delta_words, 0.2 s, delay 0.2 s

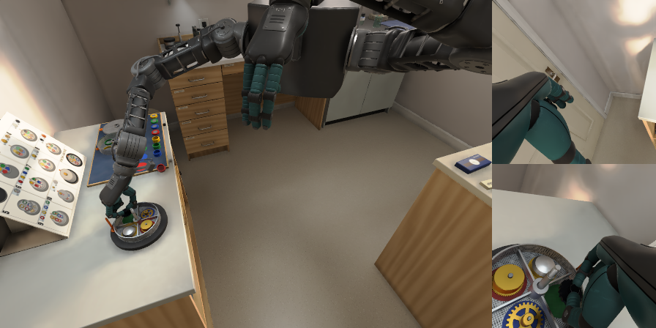R -410 626 486, -1 100 -1, -62 -1 -79, 3, tips 18 34 106, 19 58 108, 6 44 64, -10 42 57. L 23 199 378, 0 100 0, 42 0 91, 96, tips 15 12 123, 21 -106 124, 4 -106 125, -13 -107 122. Base. Camera 1537, -3 67 75, 100 4 0

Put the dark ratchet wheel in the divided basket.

R right 1 down 20 close 3t500502499i500497499m500499500r500500500 L right 0 B500500500
